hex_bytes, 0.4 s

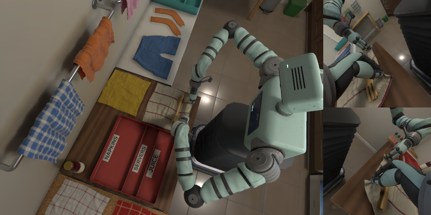R 267 980 442, 11 99 -4, -31 0 -95, 0, tips 14 38 104, 18 47 105, 3 42 106. L 213 983 296, 10 99 -3, -31 0 -95, 0, tips 13 -36 105, 18 -45 106, 3 -41 106. Base. Camera 1024, 8 92 37, 100 -8 0

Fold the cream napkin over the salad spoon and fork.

7417FB76F7F69AB7FCFFF8008008008008008008008008007548007707F19B6802FFF800800800800800800800800800800800800
